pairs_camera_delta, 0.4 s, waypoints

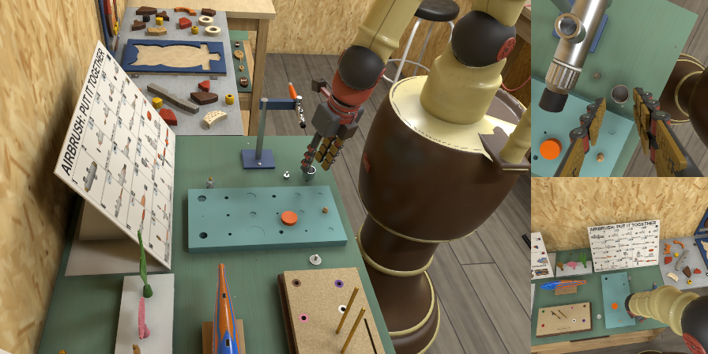R 116 -35 990, -21 60 78, 83 -31 46, 40. Base. Camera 713, 10 -73 -68

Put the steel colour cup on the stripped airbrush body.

position x=-4 y=+17 z=+23 rotation rx=+1.0 ry=-1.0 rz=-0.7 | base forward=+0 left=+0 turn_left=+0.0
